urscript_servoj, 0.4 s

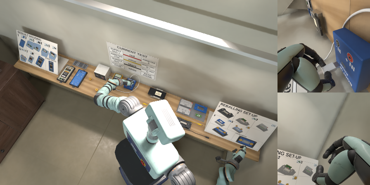R joints -7 55 -1 132 23 -37 72, 440 -292 351, 67 35 -65, 72 -13 68, 10, tips 15 23 90, 15 56 92, 5 37 62. L joints -31 48 10 68 -37 48 -13, 237 622 61, 71 45 -54, -57 82 -7, 6, tips 16 -25 91, 16 -50 92, 6 -38 53. Torso joints 443. Base. Camera -236 -194 1592, 27 39 -88, 84 -55 1
servoj([-0.1170, 0.9627, -0.0134, 2.3064, 0.4050, -0.6391, 1.2595]) # right
rq_move(222) # right
set_thumb([0.015, 0.023, 0.090]) # right
set_index([0.015, 0.056, 0.092]) # right
set_middle([0.005, 0.037, 0.062]) # right
servoj([-0.5338, 0.8443, 0.1702, 1.1807, -0.6433, 0.8452, -0.2324]) # left
rq_move(237) # left
set_thumb([0.016, -0.025, 0.091]) # left
set_index([0.016, -0.050, 0.092]) # left
set_middle([0.006, -0.038, 0.053]) # left
set_torso([0.443])
set_base([0.000, 0.000, 0.0000])

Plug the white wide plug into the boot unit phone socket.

set_thumb([0.015, 0.022, 0.091]) # right
servoj([-0.5095, 0.8103, 0.1881, 1.1424, -0.6690, 0.8794, -0.3500]) # left
rq_move(255) # left
set_thumb([0.016, -0.031, 0.089]) # left
set_index([0.016, -0.045, 0.090]) # left
set_base([0.000, 0.000, -0.0001])
